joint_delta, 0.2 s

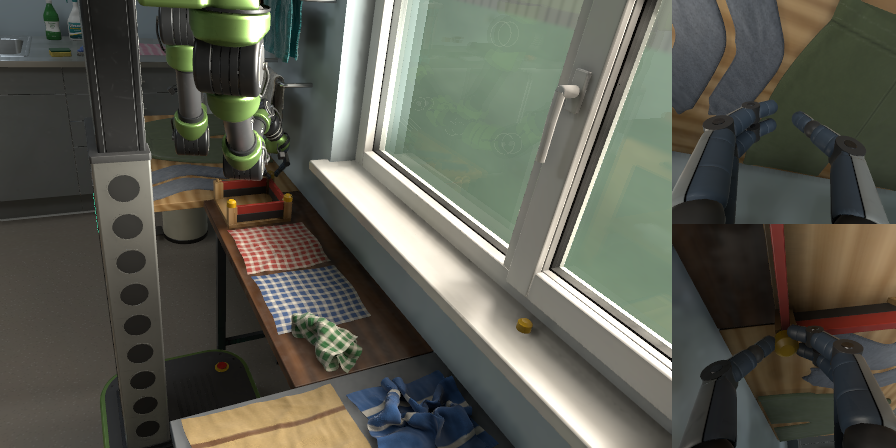R joints -66 34 65 -31 -76 -108, 376 355 92, -4 17 -98, -100 0 4, 15, tips 0 -17 144, 12 12 145, -12 19 145. L joints 75 13 112 -16 -87 -160, 178 703 172, 0 0 -100, -17 98 0, 16, tips 0 17 146, 12 -15 146, -12 -15 146. Torso joints 629. Base. Camera -176 -1207 822, 41 78 -48, 91 -41 10

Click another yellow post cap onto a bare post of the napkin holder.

R500499498500503502485t500527486i500486494m500471485 L500500500500500500499t500500499i500500500m500500500 B500500500
